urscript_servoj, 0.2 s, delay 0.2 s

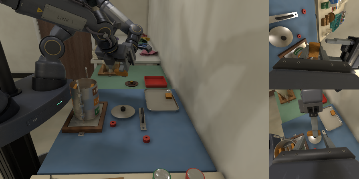R joints -14 43 30 92 -9 39 -49, 431 158 263, -1 62 -79, 100 2 0, 63. L joints 45 29 34 101 18 63 -23, 436 194 230, 1 -79 -62, 1 -62 79, 36. Torso joints 491. Base. Camera 704 -469 502, -27 85 -45, 95 31 1
servoj([-0.2466, 0.7572, 0.5280, 1.6001, -0.1486, 0.6814, -0.8620]) # right
rq_move(109) # right
servoj([0.7890, 0.5006, 0.5855, 1.7702, 0.3078, 1.0930, -0.3950]) # left
rq_move(173) # left
set_torso([0.491])
set_base([0.000, 0.000, 0.0000])

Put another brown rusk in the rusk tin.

servoj([-0.2794, 0.8191, 0.5063, 1.5961, -0.1656, 0.6168, -0.8490]) # right
rq_move(108) # right
rq_move(177) # left
set_base([0.000, 0.000, -0.0001])
